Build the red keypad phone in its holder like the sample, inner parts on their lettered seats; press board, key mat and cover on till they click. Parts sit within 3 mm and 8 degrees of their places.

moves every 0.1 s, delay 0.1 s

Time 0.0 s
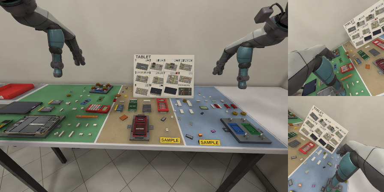C531 R586537352500600500498500600119t521486652i530630654m506630655e655477232 L436525348500600500501500400119t522514652i530370654m506370654e348523268 E499531

hold
Li499500500m500502500
Li497500500m500524498
Li495500500m500554482
Li493500499m502566454
Lm503547449
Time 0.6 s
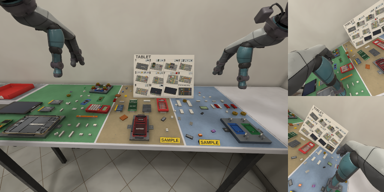C531 R586537352500600500498500600119t521486652i530630654m506630655e655477232 L436525348500600500501500400094t522514652i525372654m506426634e348523268 E499531

Lm502520464
hold
Lm500502492
Lm500500494
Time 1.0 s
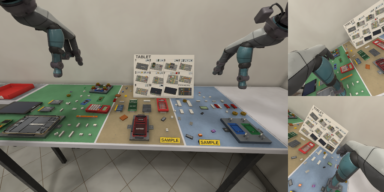C531 R586537352500600500498500600119t521486652i530630654m506630655e655477232 L436525348500600500501500400083t522514652i522374654m508446597e348523268 E499531

Ri499500500m500498500
Ri497500500m500476498
Ri494500500m501446482
Ri493500499m502434454
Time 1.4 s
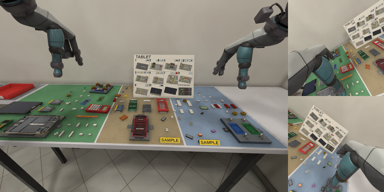C531 R586537352500600500498500600115t521486652i528629654m506614654e655477232 L436525348500600500501500400083t522514652i522374654m508445593e348523268 E499531

Rm502453449
Rm502480464
hold
Rm500498492
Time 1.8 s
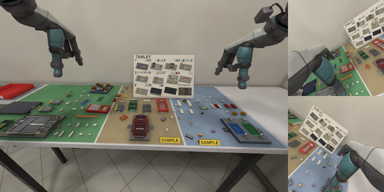C531 R586537352500600500498500600083t521486652i522626654m508555600e655477232 L436525348500600500501500400083t522514652i522374654m508445593e348523268 E499531

Rm500500494
hold
R500501500
Re500497501 L500501500e499498499
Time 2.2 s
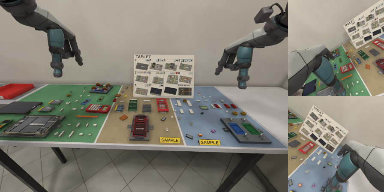C531 R586537352500600500498500600083t521486652i522625654m508555593e655477232 L436525348500600500501500400083t522514652i522374654m508445593e348523268 E499531

Le499495497
Re500493501 Le499495497
Re500492501 Le499496497
Re500491501 Le498494496
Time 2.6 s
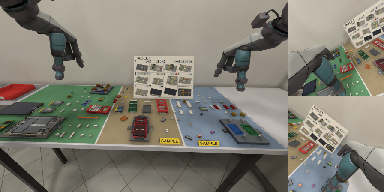C531 R586541353500600500498500600083t521486652i522625654m508555593e655478233 L436529349500600500501500400083t522514652i522374654m508445593e348524268 E499531

Re500490502 Le498493496
R500501500e500489502 L500501500e498492495
Re500487502 Le498490495
Re500487502 Le497490494
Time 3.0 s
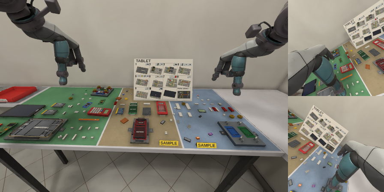C531 R586547354500600500498500600083t521486652i522625654m508555593e655479235 L436535351500600500501500400083t522514652i522374654m508445593e347527267 E499531

Re500486503 Le497489494
R500501500e500485503 Le497488494
Re500483504 Le497487494
Re500483504 Le497487494
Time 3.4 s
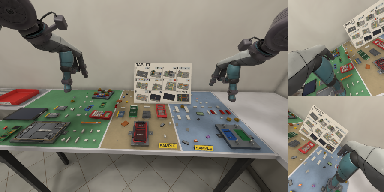C531 R586555356500600500498500600083t521486652i522625654m508555593e655480238 L436543352500600500501500400083t522514652i522374654m508445593e346530267 E499531

R500501500e499482504 Le497486493
Re499483504 L500502500e498486494
R500501500e499483505 Le498487494
Re499483505 Le498486494
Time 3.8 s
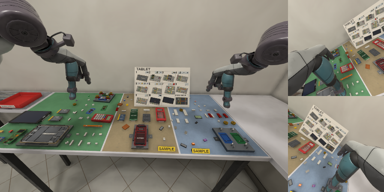C531 R586564358500600500498500600083t521486652i522625654m508555593e654482242 L436552355500600500501500400083t522514652i522374654m508445593e345533266 E499531

Re499483505 Le498486494
Re499483506 Le498486494
Re498481506 Le499484494
Re498481507 Le499484494
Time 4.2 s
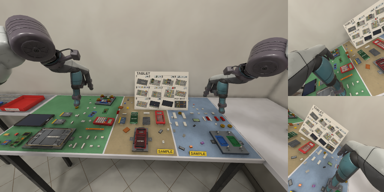C531 R586573361500600500498500600083t521486652i522625654m508555593e654484247 L436561357500600500501500400083t522514652i522374654m508445593e344536266 E499531

Re498480507 L500501500e499483494
R500500501e497479508 Le499481493
Re496479508 Le500481493
Re496481508 L500501500e500482494
